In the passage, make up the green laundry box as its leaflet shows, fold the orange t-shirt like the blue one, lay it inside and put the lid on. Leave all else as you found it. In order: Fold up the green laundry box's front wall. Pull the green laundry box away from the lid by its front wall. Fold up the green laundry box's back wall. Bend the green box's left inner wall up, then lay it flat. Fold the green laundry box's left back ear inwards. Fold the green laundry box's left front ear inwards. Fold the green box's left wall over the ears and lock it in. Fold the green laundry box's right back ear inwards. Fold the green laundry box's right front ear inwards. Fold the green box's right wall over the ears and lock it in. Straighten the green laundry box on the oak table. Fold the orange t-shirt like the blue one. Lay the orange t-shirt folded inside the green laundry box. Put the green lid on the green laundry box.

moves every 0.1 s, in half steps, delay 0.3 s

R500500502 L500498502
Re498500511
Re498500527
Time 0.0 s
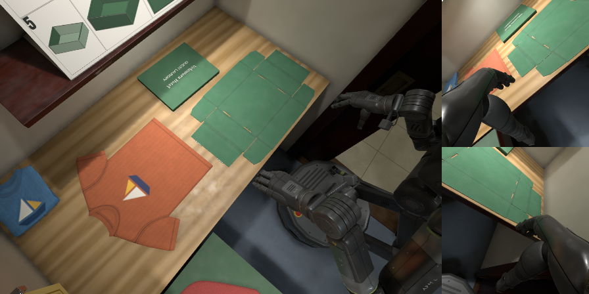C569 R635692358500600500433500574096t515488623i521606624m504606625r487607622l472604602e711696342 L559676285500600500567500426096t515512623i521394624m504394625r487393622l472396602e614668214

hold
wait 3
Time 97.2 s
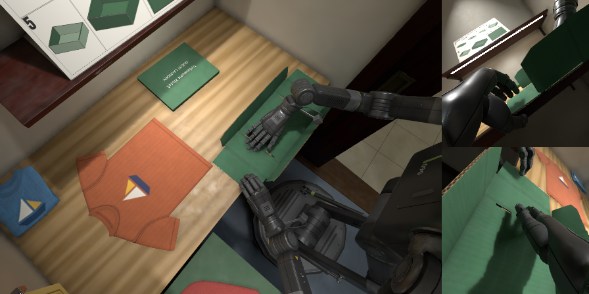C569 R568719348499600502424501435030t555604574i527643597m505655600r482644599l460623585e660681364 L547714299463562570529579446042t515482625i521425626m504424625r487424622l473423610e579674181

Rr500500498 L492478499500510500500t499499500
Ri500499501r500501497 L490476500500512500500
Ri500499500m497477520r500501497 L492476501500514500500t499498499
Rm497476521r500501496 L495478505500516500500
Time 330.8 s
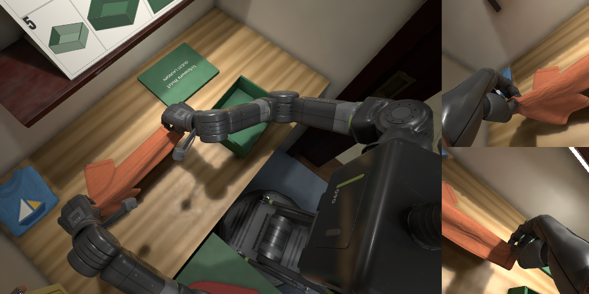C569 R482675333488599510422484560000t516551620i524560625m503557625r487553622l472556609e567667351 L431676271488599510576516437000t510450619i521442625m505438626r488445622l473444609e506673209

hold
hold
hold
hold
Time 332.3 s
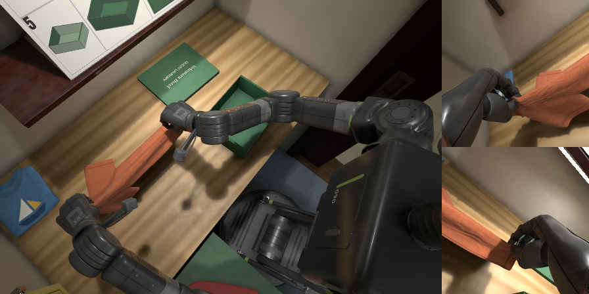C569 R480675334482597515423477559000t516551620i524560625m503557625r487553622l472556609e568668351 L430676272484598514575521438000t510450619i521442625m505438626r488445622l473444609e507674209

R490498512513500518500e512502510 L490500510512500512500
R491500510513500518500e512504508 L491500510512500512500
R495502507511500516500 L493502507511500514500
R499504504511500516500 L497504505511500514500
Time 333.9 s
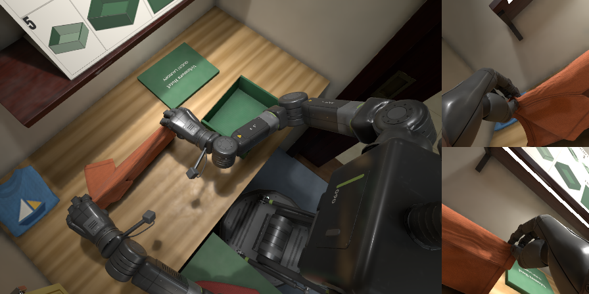C569 R476680337446574541442432545000t516551619i524560625m503557625r487553622l472556609e579675353 L426683275452579539561562450000t510450619i521442625m505438626r488445622l473444609e523686204

R524524484508500509500 L520520484505500505500
R524522484505500507500 L520518484503500504500
R524522484505500505500 L522516484
R524522484505500505500 L522516484502500502500
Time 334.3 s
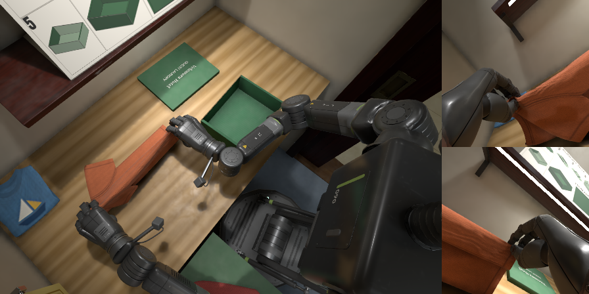C569 R480684334441567545447426541000t516552619i524560625m503557625r487553622l472556609e583678352 L430687272449575542558567453000t510450619i521442625m505438626r488445622l473444609e529689199

R524522484505500505500 L522518484502500502500
R523520482503500506500 L520518484
R523520482503500506500 L520516484501500504500
R523522482503500508500 L520518484
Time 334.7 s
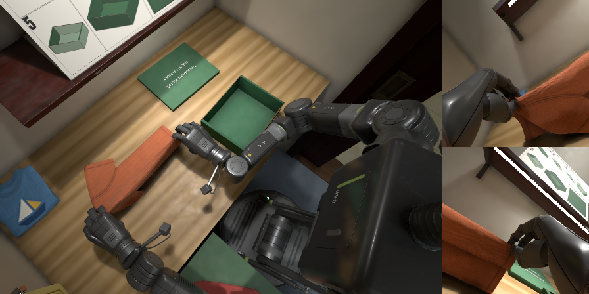C569 R484689330439563548450422538000t516552619i524560625m503557625r487553622l472556609e586680350 L433691269448573544557568454000t510450619i521442625m505438626r488445622l473444609e534690195

R524522484505500507500 L522518484502500502500
R524520484505500505500 L522518484502500502500
R522518484505500503500 L522516484
R520516484503500504500e507506493 L520514486
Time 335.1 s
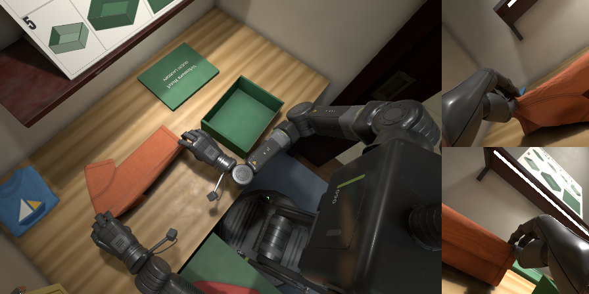C569 R489693327436559549453419536000t516552619i524560625m503557625r487553622l472556609e590683348 L437695266446572544556569454000t510450619i521442625m505438626r488445622l473444609e538691190

R520514484503500506500e505506495 L522514484
R520512486 L521514482
R522514484503500504500 L523514482
R522514484503500504500 L522512484500500502500
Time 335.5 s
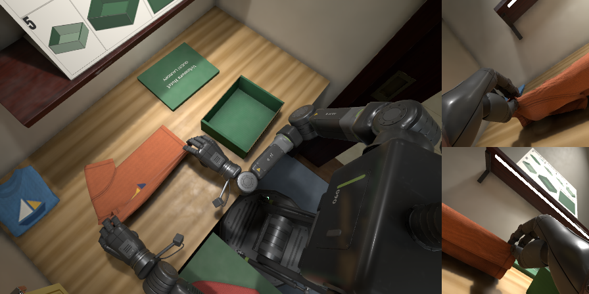C569 R493697323434556551456417534000t516552619i524560625m503557625r487553622l472556609e592685346 L441698263446571545555570455000t510450619i521442625m505438626r488445622l473444609e542691186

R522516484503500504500 L522512484
R520514486503500504500 L524514484
R518514487503500506500 L521512482
R518514487 L522512484
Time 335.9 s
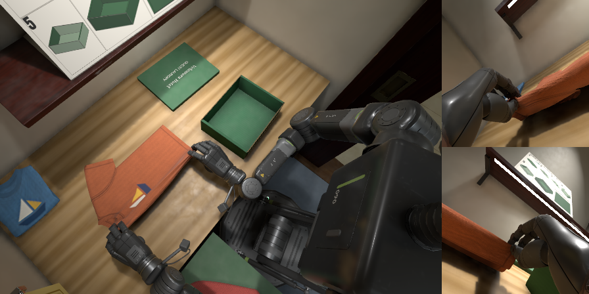C569 R497700320433553552458415532000t516552619i524560625m503557625r487553622l472556609e594686345 L446701259445571545555571455000t510450619i521442625m505438626r488445622l473444609e546691182

R513508492502502502500 L512506490
hold
hold
hold
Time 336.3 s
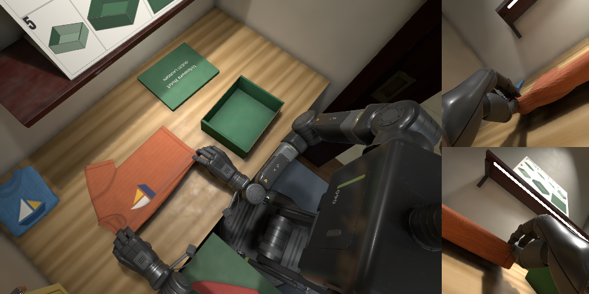C569 R500702317431550552460414531000t516552619i524560625m503558625r487553622l472556609e596688343 L450704256445571545555571455000t510450619i521442625m505438626r488445622l473444609e551690177

R500500502 L500500502
R500500502
R498502502 L500500502
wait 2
L500500502
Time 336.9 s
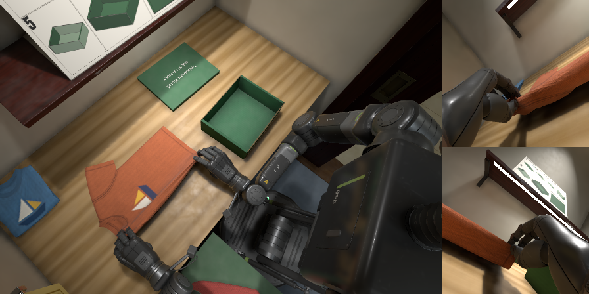C569 R501703317432550553460413531000t516552619i524560625m503558625r487553622l472556609e596688342 L450704256445571545555571455000t510450619i521442625m505438626r488445622l473444609e551690176

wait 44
R502500502
R506502499500500502500 L504500497
R508504497 L507502495
R509506494 L509504492
R507504495500500502500 L509504494500502500500
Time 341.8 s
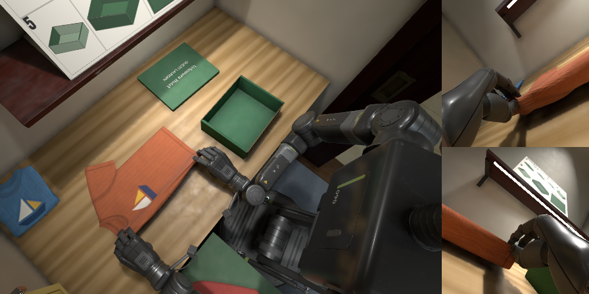C569 R500703317432550553460413531000t516552619i524560625m503558625r487553622l472556609e596688342 L450704256445571545555571455000t510450619i521442625m505438626r488445622l473444609e551690177

R508504497 L509504494
R508504497502498502500 L509506494
R510506496 L507506495
R510506496 L507504495
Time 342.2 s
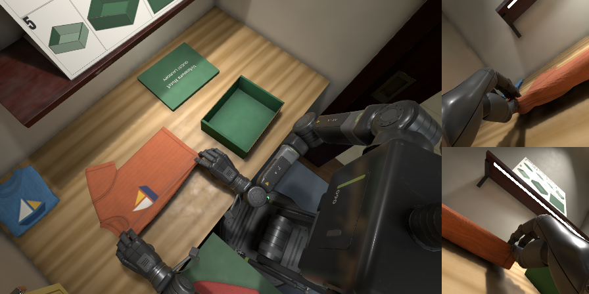C569 R502704316431549553461413530000t516552619i524560625m503558625r487553622l472556609e597689341 L452705254445571545555571455000t510450619i521442625m505438626r488445622l473444609e552689175

R508504497500500502500 L507502493
R507504495 L509502492
R507506495 L509504492
R509506494500500502500 L509504494
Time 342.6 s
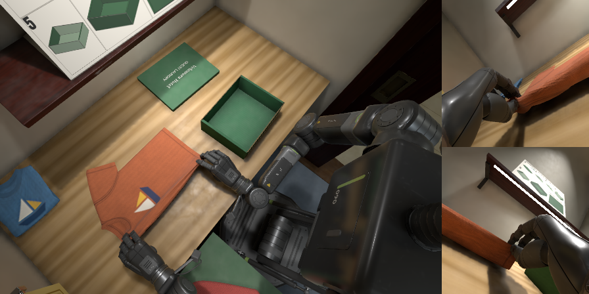C569 R503705315430548553462412529000t516552619i524560625m503558625r487553622l472556609e598689341 L453706253446571545554571455000t510450619i521442625m505438626r488445622l473444609e553688172

R510504496e498500498 L507504495
R510504496 L507502495
R508502497 L509504494
R509504494 L509502494
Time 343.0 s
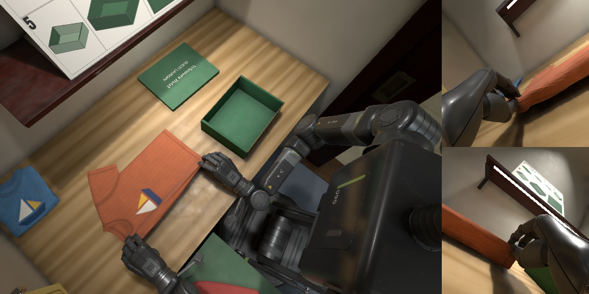C569 R505706313430547553463412529000t516552619i524559625m503558625r487553622l472556609e599690340 L455707251446571545554571455000t510450619i521442625m505438626r488445622l473444609e555687170

R509502494 L507502495
R509504494 L507502495
R509502494 L507504495
R509504494 L509504494
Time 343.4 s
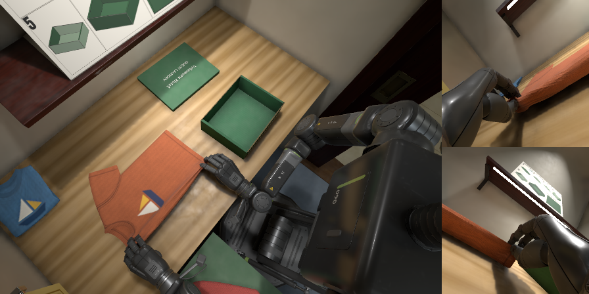C569 R507707312429546553463411528000t516552619i524559625m503558625r487553622l472556609e599690339 L457708250446571545554571455000t510450619i521442625m505438626r488445622l473444609e556687169

R509504494 L508502497
R509504494 L508502497
R509502494 L507502495
R510502496 L507502495
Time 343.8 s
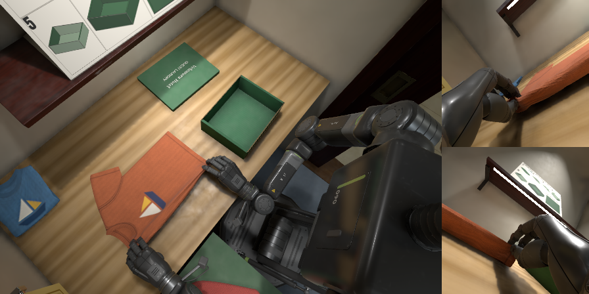C569 R509708310429547553463411528000t516552619i524559625m503558625r487553622l472556609e600691339 L458709248446571545554571455000t510450619i521442625m505438626r488445622l473444609e557686167

R509502494500500498500 L507502495
R509502494 L507500495
R509502494497500496500 L507502495
R510502496 L507502495
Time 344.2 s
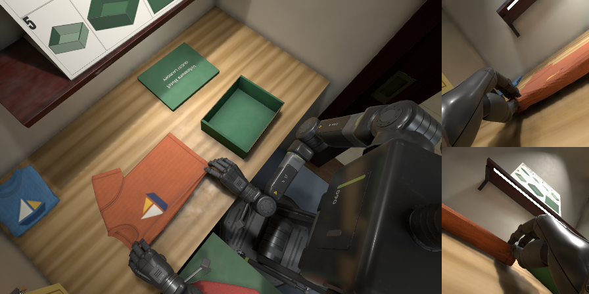C569 R510708309429547553463411528000t516552619i524559625m503558625r487553622l472556609e601691338 L460710247446571545554571455000t510450619i521442625m505438626r488445622l473444609e559685166

R510502496 L510502496
R509502494498500498500 L509502494
R509502494 L507502495
hold
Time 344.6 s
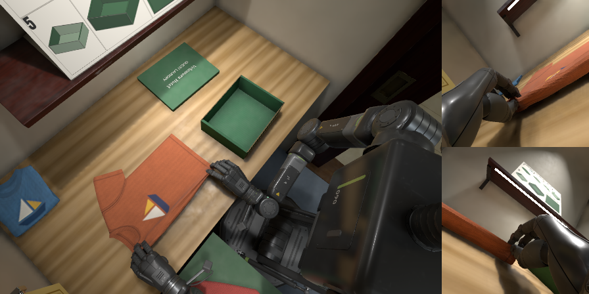C569 R512709307430548553461413529000t516552619i524559625m503558625r487553622l472556609e602692337 L462710246446571545554571455000t510450619i521442625m505438626r488445622l473444609e560684164

R502500502 L502500500
hold
hold
hold
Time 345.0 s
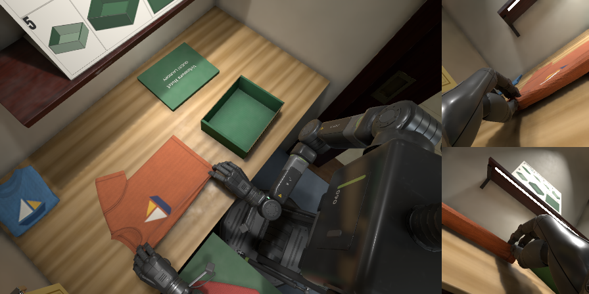C569 R514709306431549552461413530000t516552619i524559625m503558625r487553622l472556609e603692336 L463711244446571545554571455000t510450619i521442625m505438626r488445622l473444609e561683163

hold
hold
L498498502
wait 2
R500498502t505527482i496477490m502488495 L498498502t510472482i499521490m500516493
Rt502512493i496486494m502494497r500504500l500504500 Lt508486493i499513495m500510496r500498500l499496500
R500498500500502498500t501490503i499497499m501502500r500509500l499508500 Lt506508502i500501499m500502498r500493500l500493500
R500498500t500478505i502502500m501506500r500509500l500508500 L500498502t506520505i501495501m501499499r500491500l500492500
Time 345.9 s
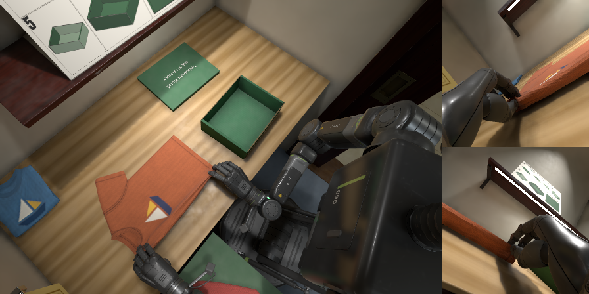C569 R514709306431549552461413530000t516552619i524560625m503558625r487553622l472556609e603692336 L463710244446571545554571455000t510450619i521442625m505438626r488445622l473444609e561683163

R500496502t500476505m501506500r500507500l501507500 Lt506521505i500493501m500498499l500493500
R500496502t499482503i500504500l501504500 L500498502t504518503i500494501
Rt500494501m500501500 L500496502t501505501i500498500
R500498500t500499500i500502500m500502500r500503500l500502500 Lt500501500
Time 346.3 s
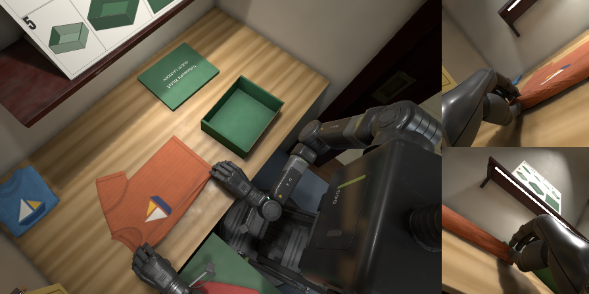C569 R514709306431550553460413530008t515538623i521561625m504562625r487562622l472563609e603692336 L463710244446571545554571455009t514463623i521439625m504438625r487438622l473437609e561683163

R506496497498500498500t500498500i500505500m500505500r500506500l500505500 Lt499500500
R511494492497500496500t500497500r500505500 L500498502t499503500i500497500m500497500r500497500l500497500
R512494490497500494500 L504494499500500498500t499505500i500495500m500495500r500495500l500495500
R514494489497500496500 L509492494t499505500
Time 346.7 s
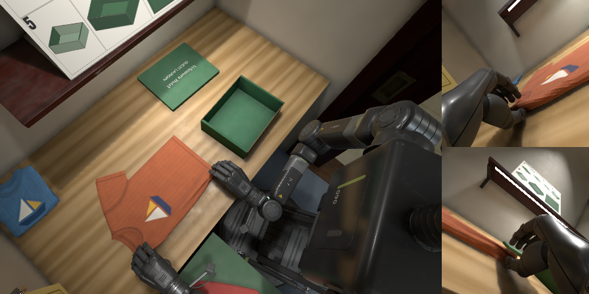C569 R514709305432550553460413530022t515528624i521565625m504565625r487565621l473567609e603692336 L463710244446571545554571455020t516471624i521436625m504436625r487436622l472434609e561683163

R514494489495500497500e502500500 L513492492497500496500
R513494492495500495500t500497500i500503500m500502500r500502500l500503500 L513494492t500501500
R506484497492500491500t500494500i500506500m500506500r500506500l500507500 L513492492497500496500
R502478502490500488500t500494500i500506500l500506500 L511490492t500502500i500497500m500497500r500497500l500497500
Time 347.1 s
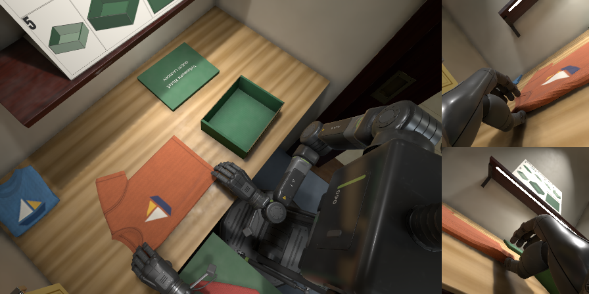C569 R517707303433553552458415532029t515525624i521569625m504569625r487569622l473571609e605693335 L465709243446571545555570455029t515475624i521431625m504431625r487431622l472429609e562683162

R500470502489500484500 L508484497495500495500t500506500i500494500m500494500r500494500l500493500
R498470502489500484500 L502476500493500493500l500494500e516512520
R498468502487500484500 L498470502492500491500e513516526
R495468505487500484500t500498500i500502500m500502500r500502500l500502500 L498470502492500491500e508514523
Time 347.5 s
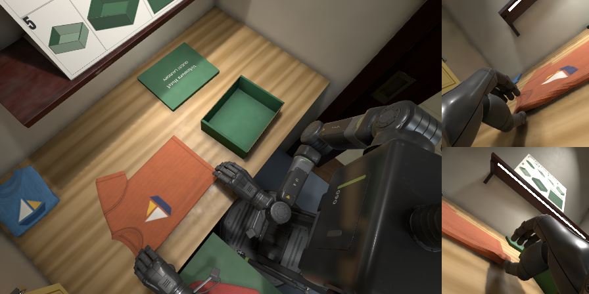C569 R519705302437560549452420537040t515519624i521574625m504574625r487575622l473577609e605693335 L467708241448573544557568454032t515477624i521429625m504429625r487429622l472427609e565682160

R488472512485500482500t500492500i500508500m500508500r500508500l500507500 L498470502492500491500e499512516
R475476522484500478500l500507500 L497470505492500489500t500502500i500498500m500498500r500497499l500498500e491512518
R470476527482500477500i500505500l500505500 L484468515487500486500t500508500i500492500m500492500r500492499l501495500e469520530
R468476528482500477500 L470468525485500482500r500492500l501495500
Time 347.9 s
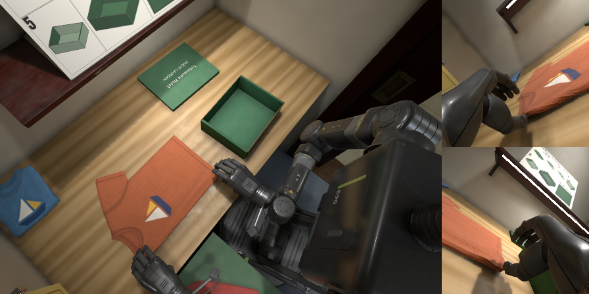C569 R519699302444571543444430543044t515518624i521576625m504576625r487577622l473579609e605692336 L468702241452578540560562450041t515481624i521425626m504425625r487425622l472422609e568684164

R468476528482500477500 L461468533483500481500l500495500
R468476528482500479500 L461468535482500479500
R468476526482500479500 L461466533482500479500
R472478525484500478500 L465468530484500480500l500499500
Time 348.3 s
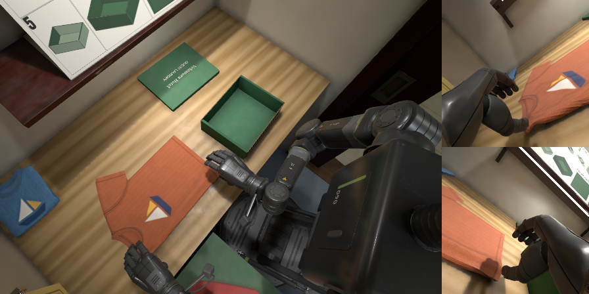C569 R514695306457584534434445551057t515511624i521583625m504583625r487583622l472585609e600691336 L464697244461586533566552445055t515488624i521418626m504418625r487417622l473417609e562688170

R481484517489500486500 L477478520490500488500
L491490510495500495500
hold
hold
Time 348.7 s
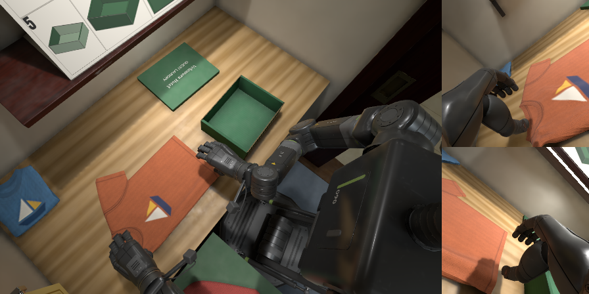C569 R508691311470592523427462556057t515511624i521583625m504583625r487583622l472585609e593690336 L457691249473593523572536441057t515489624i521417625m504417625r487416622l473415609e543688178

hold
hold
Re495494509
R500500500e477480532
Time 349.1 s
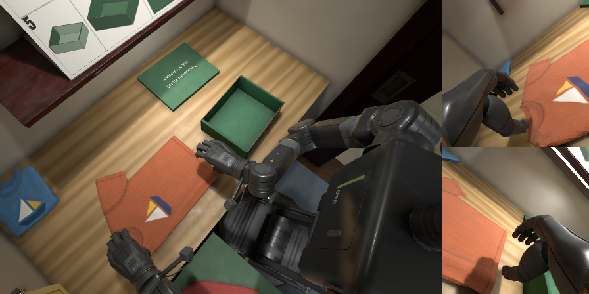C569 R508691311471593523426463557057t515511624i521583625m504583625r487583622l472585609e591690336 L457691250474594522572534440057t515490624i521417625m504417625r487416622l473414609e539688179

Re461460557
Re451448567
R501498504e448440566
Re447438558 L500500502
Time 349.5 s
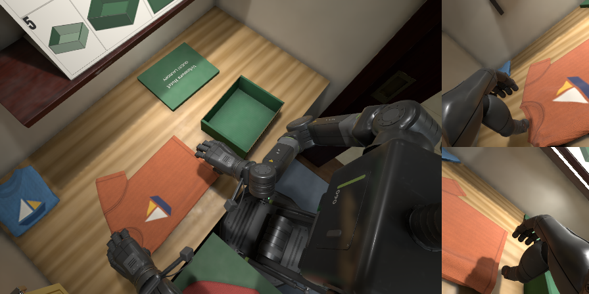C569 R508691311470593523426463556057t515511624i521583625m504583625r487583622l472585609e590688338 L457691250474594522572534440057t515490624i521417625m504417625r487416622l473414609e540688179

Re448434551
Re449432543
Re449428537
Re448426531
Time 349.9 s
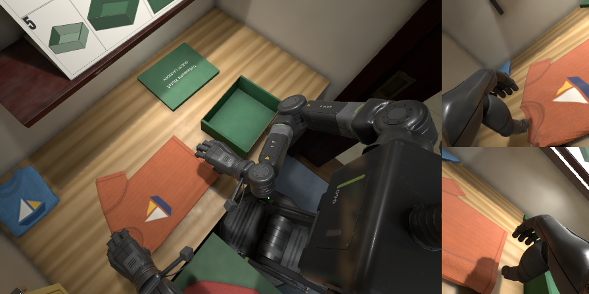C569 R508691311470593523427462556057t515511624i521583625m504583625r487583622l472585609e580677351 L457691250474594522572534440057t515490624i521417625m504417625r487416622l473414609e540688179

Re449424525
Re450422519
Re451420512
Re463436506
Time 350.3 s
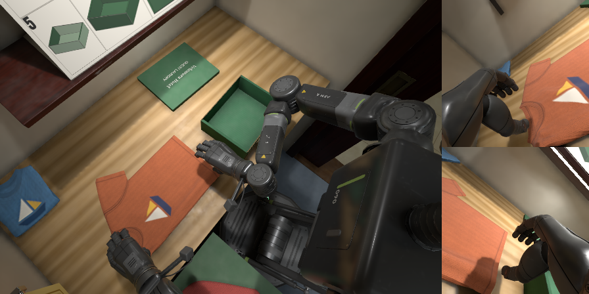C569 R508691311470593523427462557057t515511624i521583625m504583625r487583622l472585609e570663359 L457691250474594522572534440057t515490624i521417625m504417625r487416622l473414609e540688179

hold
hold
hold
R484506515495500495500 L484506515495500495500
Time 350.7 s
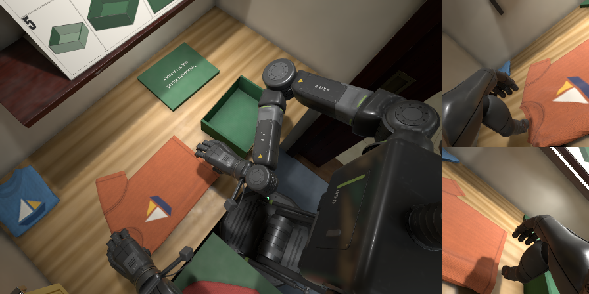C569 R508691311470593523427462557057t515511624i521583625m504583625r487583622l472585609e561648362 L457691250474594522572534440057t515490624i521417625m504417625r487416622l473414609e540688179

R467514530490500488500e512484520 L467514530490500490500
R454518540487500484500 L456518540488500488500
R452518541487500484500 L456518540488500488500
R454518538487500484500 L456518538488500488500
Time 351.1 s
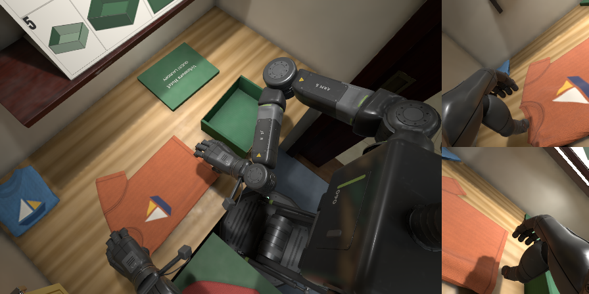C569 R506692312473594521426465557057t515511624i521583625m504583625r487583622l472585609e561647362 L455692251476595521573532440057t515490624i521417625m504417625r487416622l473414609e538688180

R456518538487500486500 L458518538487500486500
R458518538487500486500 L460518537489498486500
R458520538487500486500e501488506 L460518537490498488500
R463524533489500486500 L463524533490500490500
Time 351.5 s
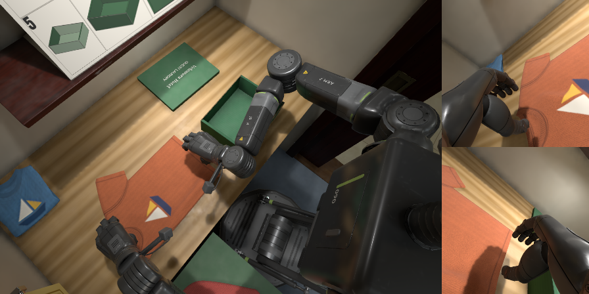C569 R497696319484598513422480560057t515511624i521583625m504583625r487583622l472585609e564645366 L446696258485598512575519437057t515490624i521417625m504417625r487416622l473414609e526686189

R468530526490500488500 L470530527490500490500
R473536523490500490500 L473534523490500490500
R477534520492500491500 L477534520492500491500
R486536515495500495500 L484534515495500495500
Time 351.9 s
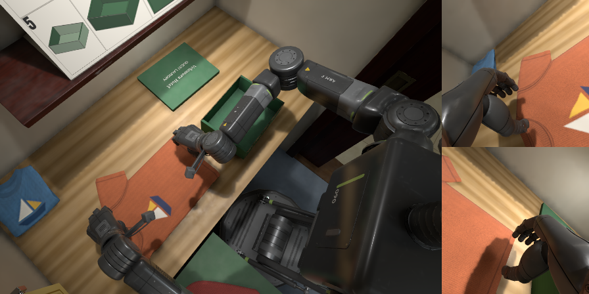C569 R489701326494600505421493561057t515511624i521583625m504583625r487583622l472585609e564643367 L438701265494600505577508437057t515490624i521417625m504417625r487416622l473414609e516682199

R495534507 L495534507
R502522500 L502520500
R504508499500500500500 L504508497
R502498500
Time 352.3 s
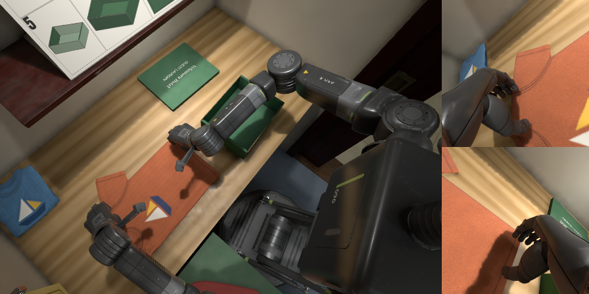C569 R485709329500600500421500561057t515511624i521583625m504583625r487583622l472585609e564645366 L434709269500600500577500436057t515490624i521417625m504417625r487416622l473414609e512679206

hold
hold
hold
hold
R504494497 L504496499
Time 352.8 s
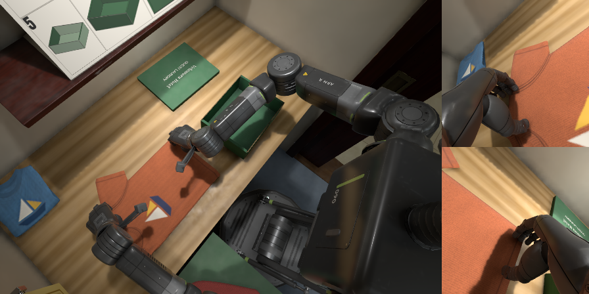C569 R485711330500600500421500561057t515511624i521583625m504583625r487583622l472585609e564646365 L434711268500600500577500437057t515490624i521417625m504417625r487416622l473414609e513679206

hold
L504496497
hold
L502496500
hold
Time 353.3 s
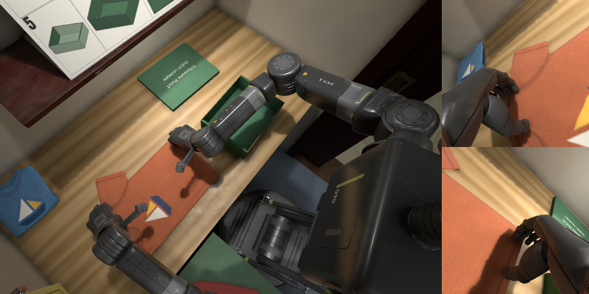C569 R485710329500600500421500561057t515511624i521583625m504583625r487583622l472585609e564646365 L435711268500600500577500437057t515490624i521417625m504417625r487416622l473414609e513679206

R502500500 L502500502
R502504500 L502504500
R502508500 L502508500
R502508500 L502508500
R502506500 L502506500
R502506500 L502506500
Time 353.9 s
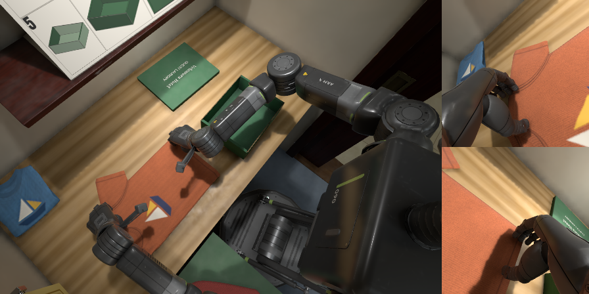C569 R485711329500600500421500561057t515511624i521583625m504583625r487583622l472585609e564647365 L435711268500600500577500437057t515490624i521417625m504417625r487416622l473414609e513680206

R502506500t500504500i500498500m500499500r500495500l500495500 L502506500t501495500i500502500m500501500r500505500l500505500
R502506500t501510499i500495500m500498500r500494500l500494500 L502506500t501487499i500506499m500503499r500506500l500506500
Rt501516499i500492500m500496500 Lt502478497i500510499m500506499
Rt501516498i500492500m500495500r500497500l500498500 Lt501480497i500511499m500506499r500504500l500503500
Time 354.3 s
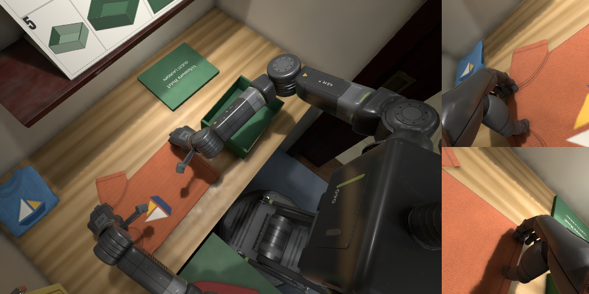C569 R485712329500600500421500561057t515511624i521583625m504583625r487583622l472585609e564647365 L435712268499600500577501437057t515490624i521417625m504417625r487416622l473414609e513680206

Rt501517497i500490499m500493499r500496500l500497500 L502506500t501486498i500510500m500507500r500505500l500505500
Rt501509499m500494500r500494500l500494500 Lt500497500i500506500m500505500r500507500l500507500
R504506499t500503500i500496499r500496500l500496500 L504506497498500498500t500502501i500503500r500505500l500505500
Rt499493501i500501500m500500501r500501500l500499500 Lt499508502i500499500m500499501r500500499l500499500
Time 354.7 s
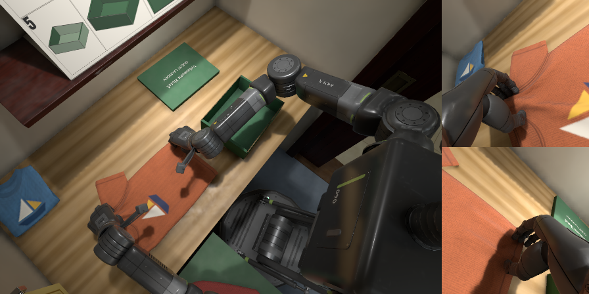C569 R484712329500600500421500561039t515524623i521577625m504579625r487577622l472579609e564647365 L434713268499600500577501437032t516471622i521425625m504423624r487423622l473421609e513680206

Rt499487502i500505501m500502501r500504500l500504500 Lt499513502i500495500m500497501r500495500l500495500
Rt499486502i500506501m500503501r500505500 Lt499514502i500494501m500496501r500494500l500494500
Rt500488502m500503501r500503500l500503500 Lt499512501i500494501m500496501
Rt500490501i500504501m500503501 Lt500511501i501495501
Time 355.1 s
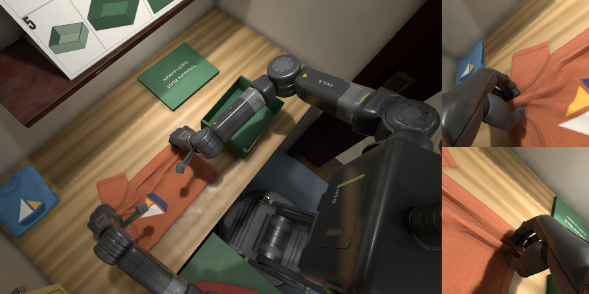C569 R484713329499600500421499561027t516531622i521571624m504574624r487573622l472575609e564648365 L434713268499600500577501437027t516470623i521429625m504427624r487429622l473426609e513680206

Rt500491501 L502508500t500508501m500497501
Ri500502500 Lt500506501
Rt500504500i500498500m499500500r500494500l500495500 Lt500496500i500501500m500501500r500505500l500505500
R504506501t501514498i500494499m500497499l500494500 Lt501485498i500507499m500504499r500506500l500506500
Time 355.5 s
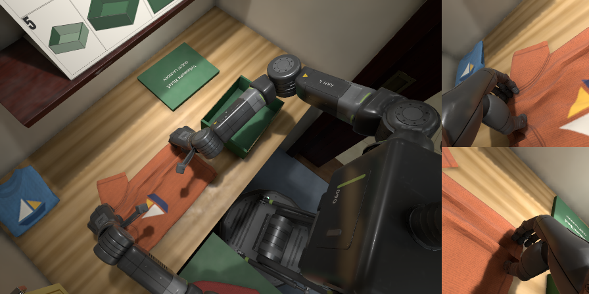C569 R484712329500600500421500561042t515519624i521576625m504576625r487577622l472579609e564647365 L434712268499600500577501437043t515482624i521424625m504424625r487423622l473421609e513680206

Rt502523496i500489499m500495499r500495500 Lt502474495i499513498m500507499
Rt502526494i500487498m500493499r500498500 L504506499t503471492i499515497m500508498r500503500l500503500
Rt501519494i500489497m500493499r500496500l500497500 Lt502479493i499513497m500508498r500504500l500504500
Rt500506499i500494499m500495500r500494500l500494500 L504504497t500495499i500506499m500505500r500506500l500507500
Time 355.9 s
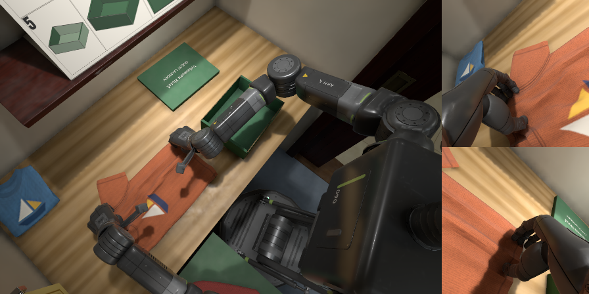C569 R485712329500600500421500561042t515519624i521575625m504576625r487573622l472575609e564647365 L434712268499600500577500437042t515481624i521425625m504424625r487427622l473425609e513680206

R504504499t499496502i500499500r500494500l500494500 L504504497t499506503i500501501r500506500
R504504499t499493503i500501501r500495500l500495500 Lt499509504i501499501r500505500l500505500
R504506499t499493503i500501501l500496500 L504506497t499508503i500499501m500500501r500504500l500504500
Rt500494502m500500501r500498500 Lt499506502i500498501
